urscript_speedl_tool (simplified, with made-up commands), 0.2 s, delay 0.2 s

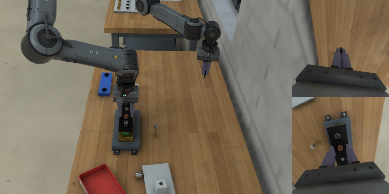R -60 837 963, 0 100 0, -100 0 0, 36. L 295 821 1247, 0 100 0, -99 0 10, 5. Base. Camera 963, 1 62 79, 100 -2 0

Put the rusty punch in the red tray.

right: speedl(in_tool([-0.002, -0.003, 0.006, 0.00, 0.00, 0.00]), a=5)
right: rq_move(158)
left: speedl(in_tool([0.000, 0.000, 0.000, 0.00, 0.00, 0.00]), a=5)
left: rq_move(255)
set_base([0.000, 0.000, 0.00])
